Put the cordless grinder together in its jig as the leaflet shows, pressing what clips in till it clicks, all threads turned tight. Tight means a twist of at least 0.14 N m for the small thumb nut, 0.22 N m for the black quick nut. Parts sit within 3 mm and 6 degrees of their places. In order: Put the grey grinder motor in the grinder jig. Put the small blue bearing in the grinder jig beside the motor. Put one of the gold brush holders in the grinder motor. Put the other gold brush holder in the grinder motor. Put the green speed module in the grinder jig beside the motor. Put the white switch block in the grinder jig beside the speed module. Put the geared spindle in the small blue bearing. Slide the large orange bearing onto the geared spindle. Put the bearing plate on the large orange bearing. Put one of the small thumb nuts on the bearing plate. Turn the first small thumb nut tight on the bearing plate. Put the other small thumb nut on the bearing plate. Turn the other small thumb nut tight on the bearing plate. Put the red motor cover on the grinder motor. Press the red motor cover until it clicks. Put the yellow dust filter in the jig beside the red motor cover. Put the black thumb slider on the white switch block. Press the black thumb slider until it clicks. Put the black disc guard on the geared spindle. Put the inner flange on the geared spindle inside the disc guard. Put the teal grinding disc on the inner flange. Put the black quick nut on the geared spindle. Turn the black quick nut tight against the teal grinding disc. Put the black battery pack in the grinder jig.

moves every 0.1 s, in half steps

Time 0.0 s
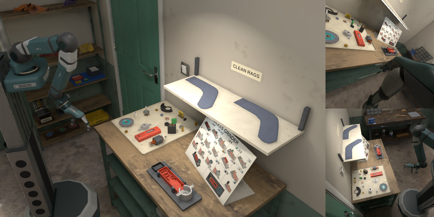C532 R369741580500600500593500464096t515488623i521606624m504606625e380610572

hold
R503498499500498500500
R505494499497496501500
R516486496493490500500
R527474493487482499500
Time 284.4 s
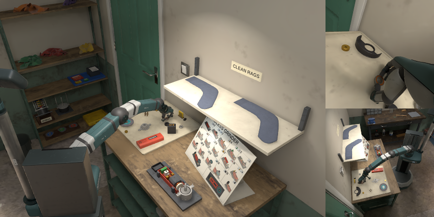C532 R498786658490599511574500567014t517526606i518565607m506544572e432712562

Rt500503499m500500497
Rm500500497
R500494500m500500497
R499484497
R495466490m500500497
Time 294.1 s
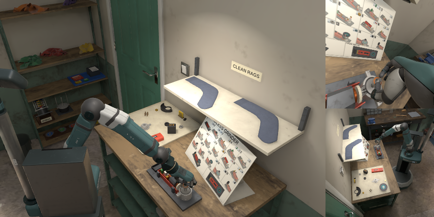C532 R519763482503599515594502467008t517530606i518563608m506544574e421656490

Rt502515494i503486493m500500497
Rt500501499i500498499m500500499
Rt500497502i499505502m500500501
R498502499499498497500t499495503i498506503
R498504499498498496500t500497502
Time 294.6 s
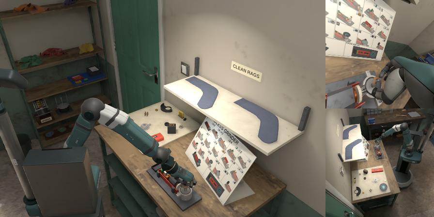C532 R519763482504599514594501467006t518532606i518562608m506543574e420656490

R498504499498498496500t500499500i500501500
R500502500498498499500
R500504500
R500508500
R500512500
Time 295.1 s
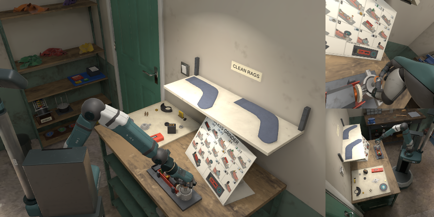C532 R519764482504599513595500468007t518531606i518562607m506543574e421656490

R500516500
R500520500
R499524502t500500501
R497528501t500501501i500499501
R497528501t500505499i500496499m500500497
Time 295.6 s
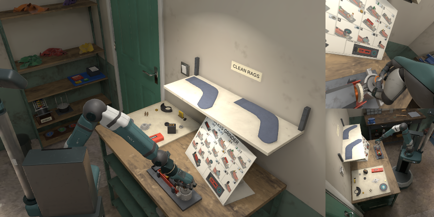C532 R519766482505599513595499468005t518532605i518562606m506543574e423657490

R497524501t501508498i501493498
Rm500500497
R499518502t501505500i501496500m500500497
Rt500503500i500497500m500500497
Ri500498501m500500497
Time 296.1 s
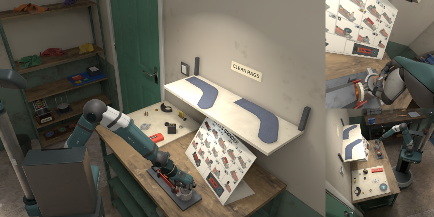C532 R519768482505599513595499468002t518534604i519560605m506544569e423657490

Rt500501501i500499501m500500497
Rt500500502i499500502m500500497
R499522502t500499502i499501502m500501499
R499528502m500500501
R499534502t500498502m500500503
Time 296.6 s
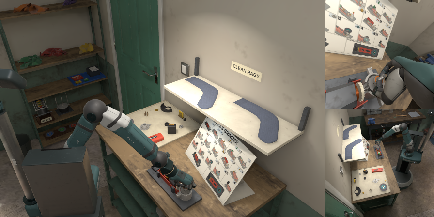C532 R519768482506599513595499468003t518535604i518561605m506544567e424657490

R500538500
R500532500m500500503
R499524502
R499520502
Rt500499502
hold
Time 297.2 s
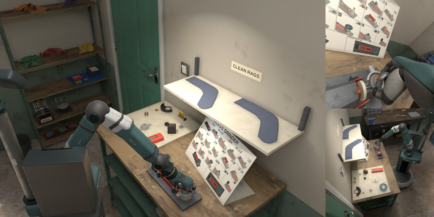C532 R519771482505599513595499468003t518534604i518560605m506544570e426658489

hold
R499518502
R499522502
R499524502
R499524502
Rt500499502i500500502m500500499
Rt500500502m500500498
hold
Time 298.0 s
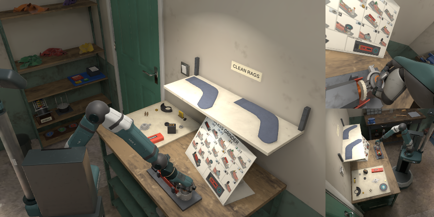C532 R519771482505599513595499468003t518535604i519561605m506544569e426659489

Rm500500498
hold
R501520503
R501514503
R499502502t500499502
R499488502
R500474500t500499501m500500501
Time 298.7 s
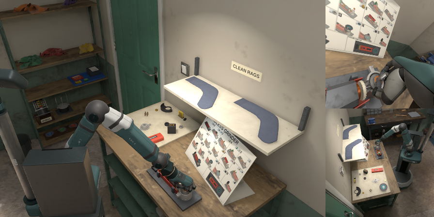C532 R519770482504599513595500468004t518534606i518561608m506544567e425658490

R500466500t500498501i500501500m500500502
R498472499m500500503
R500484500m500500506
hold
hold
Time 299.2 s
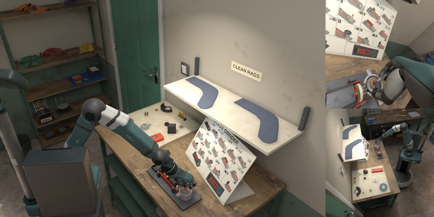C532 R519765482504599513595500468006t518532606i518562607m506543574e421656490

hold
R500492500
R500482500
R500464500
R500452500
R500456500
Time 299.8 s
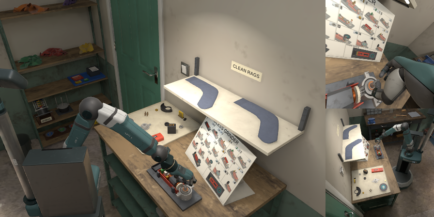C532 R519759482504599513595500468006t518532606i518562607m506544574e418654490

R500472500
R500488500
hold
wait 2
Rt500499501i499501503m500500501
Rt501492509i498510511m499501509
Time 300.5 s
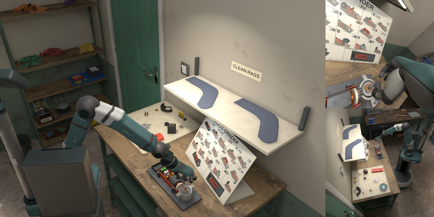C532 R519755482504599513595500468006t518532606i518562607m506544574e416653491

Rt501480517i499525518m498514535
Rt500467516i502537513m497537547
Rt498467509i503531505m498558539
Rt498475501i504517499m500544519
Rt498487498i503507499m501527502
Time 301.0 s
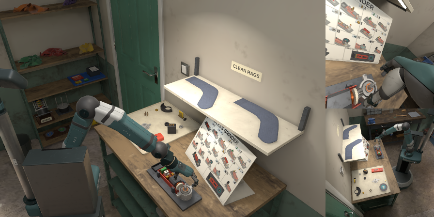C532 R519755482504599513595500468091t517493625i519604625m504594626e416653491

Rm501512499
Rt499498499
Rm500504500
hold
hold
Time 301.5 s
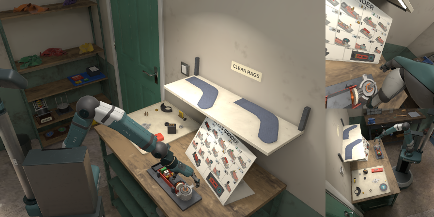C532 R519755482504599513595500468096t515488623i521604625m504606626e416653491

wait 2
R498500503498498499500t500518502i500488501m500488500
R495500511498496499500
R487504532498492499500t500516501i500488500m500489500
R476506558497484501500t500504500i500491499m500489500
R466508582495476501500t500504500i500497500m500495500
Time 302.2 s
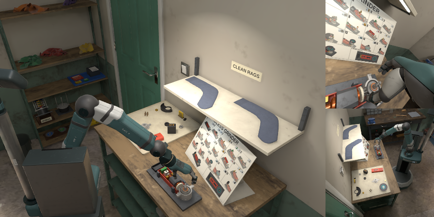C532 R516756488504599512597499474070t516506625i521589626m504592626e414652492

R461510598495472501500i500496500m500495500
R458512608496470500500t500505500m499500500
R458512612496468500500t500515499i500490500m500496499
R456512611496468500500t500505500i500497500m500497500
R456512611496468500500t500496500i500502500m500498500
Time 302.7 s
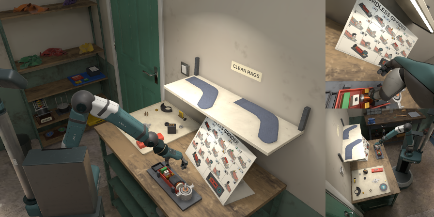C532 R506758513501600508600499501052t516516624i521581626m504586625e409651498

R456512614496466500500
R456512614496466500500i500503500
R456512614496466500500
R454512615496464500500
R454512615496464500500
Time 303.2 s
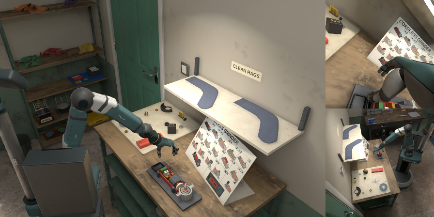C532 R495761540501600503595499531063t515508625i521586626m504586625e407650504

R454512615497466498500
R454512615497466498500
R454512615497466498500
R452512614497466498500
R452512614497466498500
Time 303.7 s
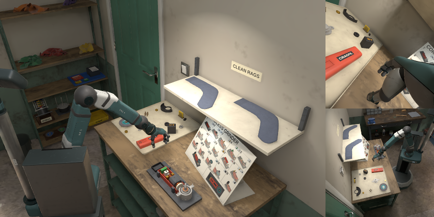C532 R485764567502600499582499558063t515508625i521586626m504586625e408652513

R452512614497466498500
R453512612498468496500
R453512612498468496500
R452512614498470496500
R452512614498470496500
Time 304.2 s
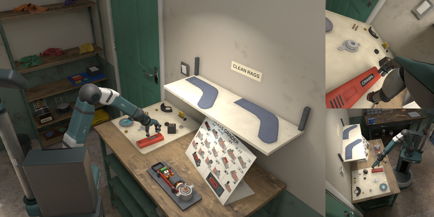C532 R475767592506600496564499577063t515508625i521586626m504586625e410656525

R451512611498472496500
R451510611498472496500
R451512611498472496500
R454512606498474496500
R457510598499478495500
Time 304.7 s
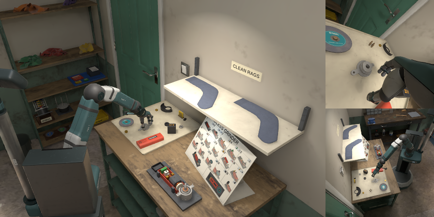C532 R464770619510599495543500590063t515508625i521586626m504586625e411664539

R466506575499484497500
R475504548501490498500
R488502523
R495502509501498498500
hold
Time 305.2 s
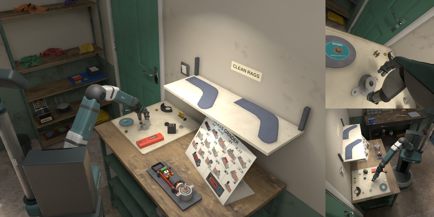C532 R458772633513599495534500594063t515508625i521586626m504586625e410668545

R498500499500500500500
hold
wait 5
R502504501
R502510501
R502522501
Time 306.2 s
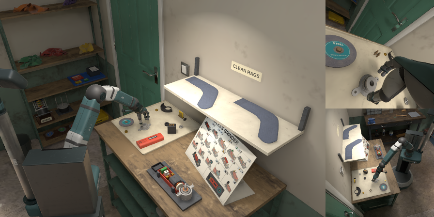C532 R458773633513599495533500594063t515508625i521586626m504586625e410668545

R500530500
R500532500
R501528498
R501520498
R500512500
